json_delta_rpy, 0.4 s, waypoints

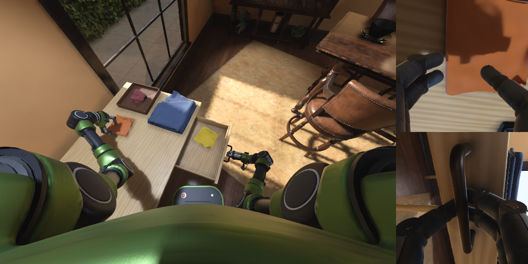R 394 -214 724, 33 91 -25, 9 24 97, 0, tips 0 -4 142, 12 2 143, -12 2 143. L 533 561 862, 6 -2 -100, 96 -27 6, 42, tips 0 30 145, 12 -29 146, -12 -29 147. Base. Head 0 62. Camera 98 1 1625, 47 0 -88, 0 -100 0

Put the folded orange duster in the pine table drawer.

{"right": {"position": {"x": -0.5, "y": -1.2, "z": 1.5}, "thumb": {"thumb_x": 0.0, "thumb_y": 15.4, "thumb_z": -8.8}, "index": {"index_x": 0.0, "index_y": -8.5, "index_z": -5.0}, "middle": {"middle_x": 0.0, "middle_y": -9.1, "middle_z": -5.2}}, "left": {"position": {"x": -0.2, "y": 4.7, "z": -44.8}, "rotation": {"roll": 0.3, "pitch": -0.2, "yaw": 0.0}, "thumb": {"thumb_x": 0.0, "thumb_y": -0.5, "thumb_z": 0.0}, "index": {"index_x": 0.0, "index_y": 0.6, "index_z": 0.2}, "middle": {"middle_x": 0.0, "middle_y": 0.4, "middle_z": -0.3}}, "base": {"forward": -0.1, "left": 0.0, "turn_left": 0.0}}
